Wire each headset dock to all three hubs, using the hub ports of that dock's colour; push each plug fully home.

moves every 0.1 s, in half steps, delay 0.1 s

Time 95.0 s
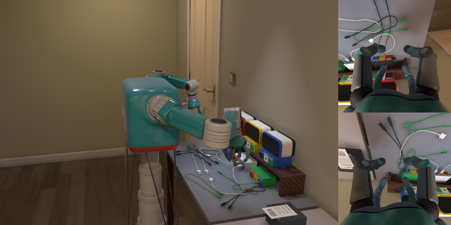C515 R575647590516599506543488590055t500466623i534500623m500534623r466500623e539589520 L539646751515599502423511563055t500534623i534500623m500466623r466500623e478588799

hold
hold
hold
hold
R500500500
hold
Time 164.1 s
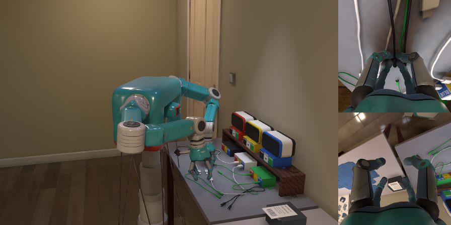C515 R533647552516599498581488558055t500466623i534500623m500534623r466500623e468589508 L554697689504599490540508591012t500511623i512500623m500486624r485500623e564613759

L497508500t500489494i484500491m500517491r516500492
Lt500479486i471500478m500531478r529500480
L497506500t500473479i464500467m500538467r536500469
Li466500469m500536468r535500470
L497504500t500476481i468500471
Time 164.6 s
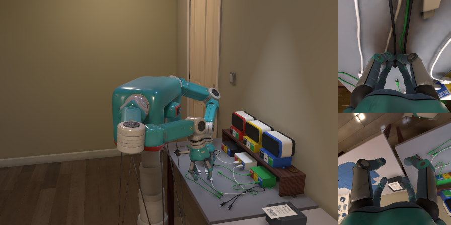C515 R533647552516599498581488558055t500466623i534500623m500534623r466500623e468589508 L554697689504599490540508592006t500508622i507500621m500489622r487500622e564614759

hold
Lt500480486i471500476m500532474r532500475
Lt500483489i476500482m500528480r527500481
L499504502t500487492i481500487m500523485r522500486
L499502502t500491495i486500492m500517490r517500491
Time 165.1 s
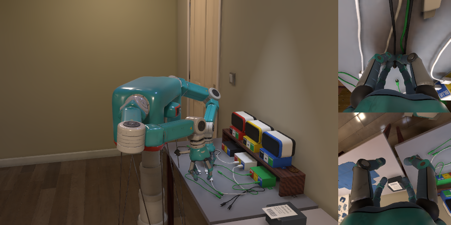C515 R533647552516599498581488558055t500466623i534500623m500534623r466500623e468589508 L554697689504599490539508592006t500508621i507500621m500489623r487500622e564614759

L499500502t500495498i492500496m500511495r510500495
L499496502t500497499i495500498m500508497r507500497
L499488502t500496498m500509496
L499466502500498500500i494500496r508500496
L501444506500492500500i494500496
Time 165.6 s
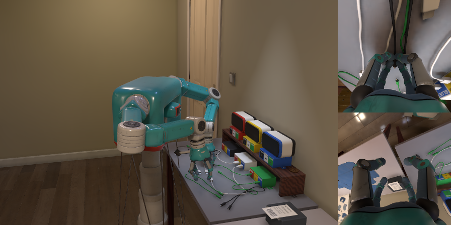C515 R533647552516599498581488558055t500466623i534500623m500534623r466500623e468589508 L554695689504599490539508592008t500509623i508500622m500488623r487500623e564612760

L509444528502474501500
L515456551502454501500t500494497i492500496m500511494r510500495
L518474561503444503500t500493496i491500495m500512493r511500494
L517486558503442503500t500492496i490500495m500513493r512500494
L517492552504442501500i488500493m500514492r514500493
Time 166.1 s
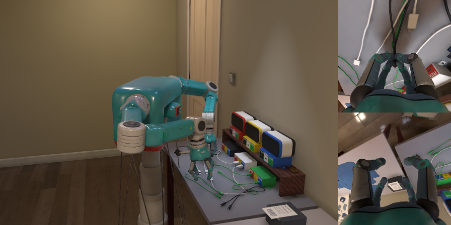C515 R533647552516599498581488558055t500466623i534500623m500534623r466500623e468589508 L557685700506600493505507600008t500509622i508500622m500488623r487500623e559603771

L515496551503442500500t500491495i487500492m500516491r515500492
L515498551501442498500t500490494i486500491m500517490r516500491
L515498551501442496500i485500491m500518489r517500490e473478533
L515496551499442494500t500489493i484500489m500519488r518500489
L517498552499442494500t500488493i483500489m500520487r519500488
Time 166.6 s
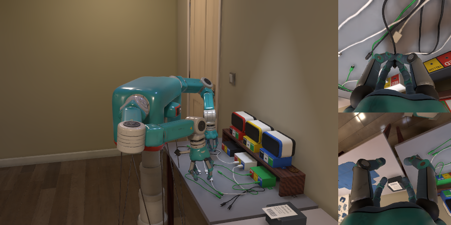C515 R533647552516599498581488558055t500466623i534500623m500534623r466500623e468589508 L562684714509600499452505588006t500508622i508500622m500488623r487500623e551598780

L519502556499442494500i482500488m500521487r520500488
L523506560499444492500t500487493i481500487m500523486r522500487
L530520555498456493500t500487492i480500486m500524485r523500486
L535534546498470496500t500486491i479500485m500525484r524500485
L530540530500484497500t500485490i477500483m500526482r525500483
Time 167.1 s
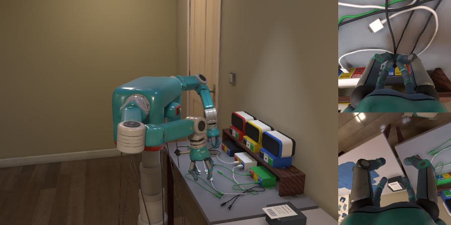C515 R533647552516599498581488558055t500466623i534500623m500534623r466500623e468589508 L569688729514599503417510555005t500507622i508500622m500489623r487500623e544595786

L523536513m500527481r526500482
L512522504500500500500t500484489i475500482m500528480r527500481
L503506500t500483488i475500480m500529478r528500479
Lt500482488i474500479m500530477r529500479
Lt500482487i473500478m500531476r530500478
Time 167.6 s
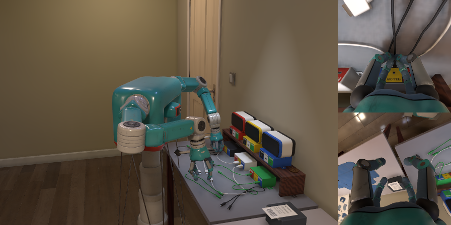C515 R533647552516599498581488558055t500466623i534500623m500534623r466500623e468589508 L573694732514599504415511551005t500507621i507500622m500489623r487500623e545598785

Lt500481486i472500476m500532475r531500476
Li471500475m500533473r531500475
Lt500480485i470500474r532500474
L503496500t500479484i470500473m500534471r533500473
L510494503i469500472m500535470r534500472
L516492503t500478483i468500471m500536469r535500471
L516492503t500477482i468500469m500536467r535500469
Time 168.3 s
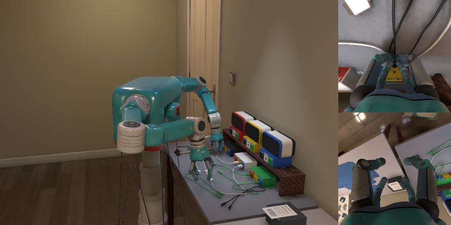C515 R533647552516599498581488558055t500466623i534500623m500534623r466500623e468589508 L575694732514599504415511551004t500507621i507500622m500489623r488500623e545598785

L513496503
L510500503
L507502503
L506502502
L506500502
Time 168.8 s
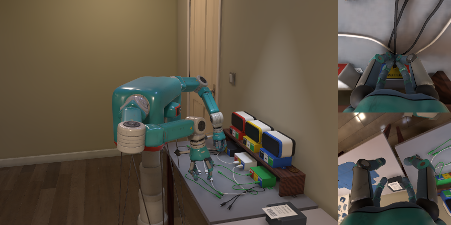C515 R533647552516599498581488558055t500466623i534500623m500534623r466500623e468589508 L578694733514599504415511552004t500506621i507500622m500489623r488500623e546598784

L504496501501500496500
L507492501501500493500
L509490502502500491500
L515490504
L519490505
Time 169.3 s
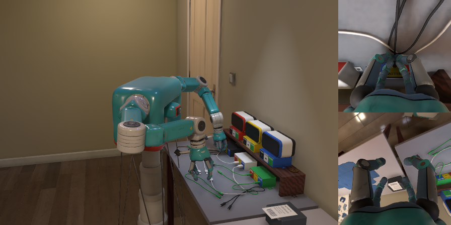C515 R533647552516599498581488558055t500466623i534500623m500534623r466500623e468589508 L579694733518598504416513552004t500506621i507500622m500488623r487500623e546598784

L522492505501500496500
L522492505
L523492506501500498500
L525490507500500503500
L522490505499500502500
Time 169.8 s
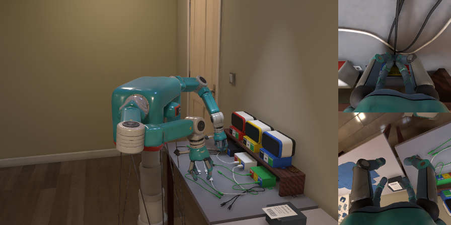C515 R532647552517599498581488558055t500466623i534500623m500534623r466500623e468589508 L580693733514599504415510552005t500506621i507500622m500488623r488500623e546598784

L515490504
L510490503501500496500
hold
hold
hold
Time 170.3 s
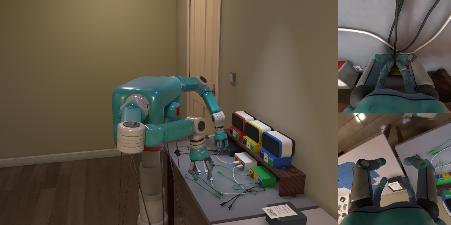C515 R533647552516599498581488558055t500466623i534500623m500534623r466500623e468589508 L580693733513599503415510552004t500506621i507500622m500488623r488500623e546597784

L500498500500500500500
hold
hold
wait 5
Lt500478482i468500470m500536467r535500469
L503494503t500489491i480500483m500525480r524500481
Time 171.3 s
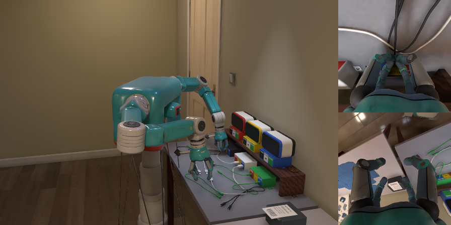C515 R533647552516599498581488558055t500466623i534500623m500534623r466500623e468589508 L580693733513599504415510552004t500506621i507500622m500488623r488500623e546597784

L506492502500500497500t500512500i507500498m500499496r499500496
L507492503t500528502i527500501m500478499r478500500
Lt500530503i532500502m500473500r474500500
Lt500523502i528500503m500470501r471500501
Lt500509501i513500501m500472501r473500501
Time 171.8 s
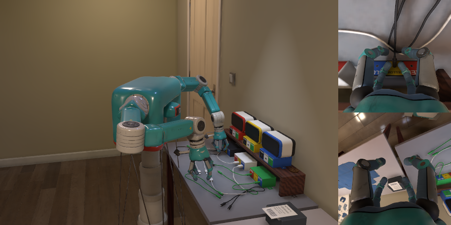C515 R532647552517599498581488558055t500466623i534500623m500534623r466500623e468589508 L578693733514599503415510552046t500535623i534500623m500476621r475500621e546597784

Lt500502500i503500500m500474500r475500500
Lt500499500m500475500r476500500
Li499500500m500476500r477500500
L526494506m500476500r477500500
L526494506501500498500m500477500
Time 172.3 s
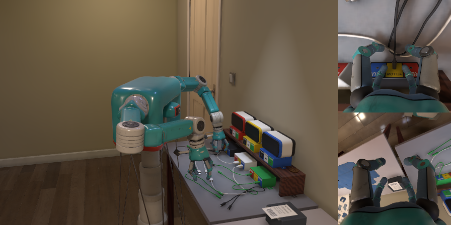C515 R532647552517599498581488558055t500466623i534500623m500534623r466500623e468589508 L577693732514599503415510552058t500537623i537500623m500466622r465500622e546597784

L526494506m500477500r479500500
L526492506r480500500
L523488506
L520478504
L517466504m500482499
L509452502m500485499r486500499
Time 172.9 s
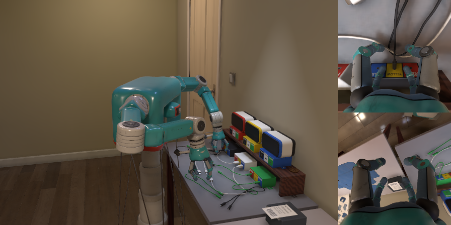C515 R533647552517599498581488558055t500466623i534500623m500534623r466500623e468589508 L576691732513599504415510552065t500537623i537500623m500459623r458500623e545596785

L494450495501502498500m500488500r489500500
L470464473502518501500m500493500r494500500
L446480449502534504500m500508501r509500501
L449490433501548506500m500515500r515500500
L462494423501556506500m500515500r514500500
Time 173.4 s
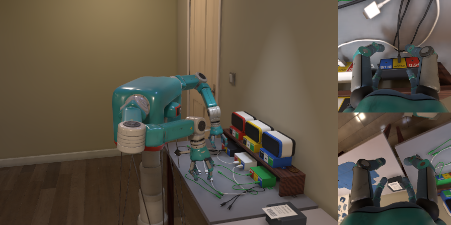C515 R533647552516599498581488558055t500466623i534500623m500534623r466500623e468589508 L568682723513599501429509570070t500537623i537500623m500453623r454500623e547594784

L472498423502558504500r509500500
L475498426502558504500
L476498431502558504500e543524457
L476498434500558503500e541520453
L479498434497558503500m500501500
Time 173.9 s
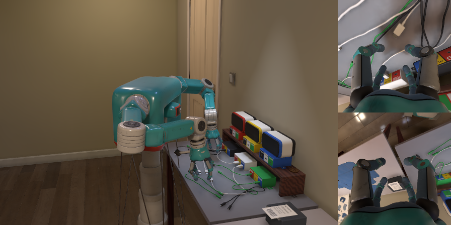C515 R533647552516599498581488558055t500466623i534500623m500534623r466500623e468589508 L562682705510599497471506596061t500537623i537500623m500462623r463500623e558603772

L479498434497558503500
L479498434499558502500
L479498431500560500500
L477498427497560500500
L475498423497556500500
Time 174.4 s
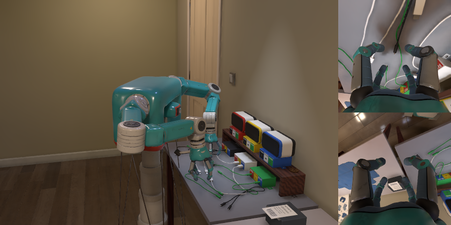C515 R533647552516599498581488558055t500466623i534500623m500534623r466500623e468589508 L556682686505600492526507596060t500537623i537500623m500463623r463500623e567608757

L472502423497550500500
L476506429498544499500
L484518451498532499500
L490526474498518499500
L495518491497508500500
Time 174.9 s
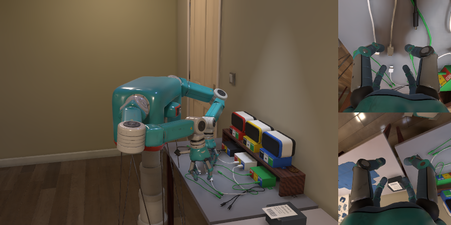C515 R533647552516599498581488558055t500466623i534500623m500534623r466500623e468589508 L551685668501599489562508578060t500537623i537500623m500463623r463500623e572613741

hold
hold
hold
L492520506501502498500t500496500i496500500m500504500r505500500
L486542511501506498500t500495500i495500500m500505500
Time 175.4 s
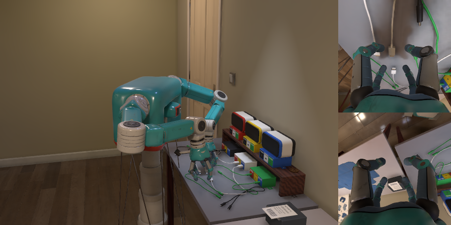C515 R533647552516599498581488558055t500466623i534500623m500534623r466500623e468589508 L550689668501599488564509576059t500536623i536500623m500464623r464500623e572615740

L488540508t500495500m500505500r505500500
L495526503t500495500i495500500m500505500r505500500
L500518500t500495500i495500500m500505500r505500500
L500512500t500495500m500505500r505500500
L499506502t500495500i495500500m500505500r505500500
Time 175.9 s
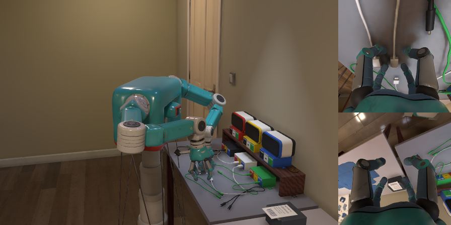C515 R533647552516599498581488558055t500466623i534500623m500534623r466500623e468589508 L549697669501599488565508575043t500528623i529500623m500471623r472500623e570619741

Lt500495500m500505500r505500500
L500502500t500495500i496500500m500505500r505500500
Lt500495500i496500500m500505500r505500500
Lt500496500i496500501m500505500r506500500
L498504499t500496500m500505500r506500500
